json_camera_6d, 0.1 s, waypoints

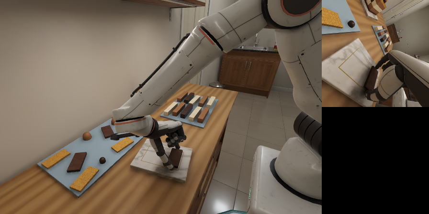R 52 191 635, 44 84 31, 32 -47 82, 60, tips 20 11 176, 22 122 178, 9 63 92, -14 60 82, -30 58 75. Base. Camera 509, -1 -88 -47
{"arm": {"position": [0.052, 0.191, 0.635], "rotation": [-0.841, 0.262, 0.474, 0.320, -0.467, 0.824], "gripper": 0.060, "thumb": [0.020, 0.011, 0.176], "index": [0.022, 0.122, 0.178], "middle": [0.009, 0.063, 0.092], "ring": [-0.014, 0.060, 0.082], "little": [-0.030, 0.058, 0.075]}, "base": [0.000, 0.000, 0.000]}

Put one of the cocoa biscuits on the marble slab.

{"arm": {"position": [0.052, 0.193, 0.636], "rotation": [-0.843, 0.257, 0.472, 0.320, -0.466, 0.825], "gripper": 0.046, "thumb": [0.020, 0.017, 0.176], "index": [0.021, 0.116, 0.178], "middle": [0.009, 0.063, 0.092], "ring": [-0.015, 0.060, 0.083], "little": [-0.030, 0.058, 0.075]}, "base": [0.000, 0.000, 0.000]}
